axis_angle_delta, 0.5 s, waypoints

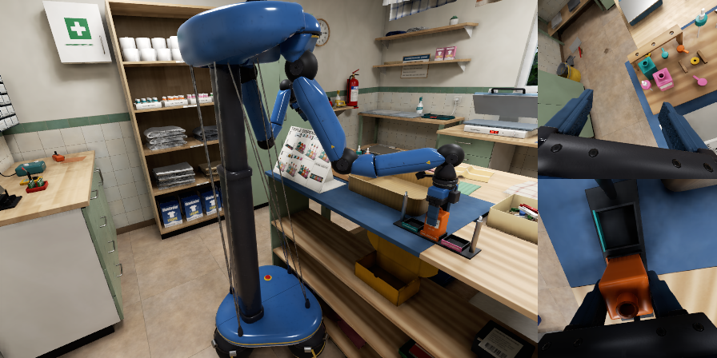R 351 -610 71, 0 0 -100, 100 2 0, 56. L 494 288 334, 67 12 -73, -45 -73 -52, 94. Base. Camera -523 -1001 555, 46 81 -36, 86 -51 -5

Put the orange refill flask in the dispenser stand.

right position: 0.0 0.0 0.0; rotation: 0.72 -0.69 0.13 0.1; gripper: 6.9
left position: 0.0 0.0 0.0
base: 0.0 0.0 0.0
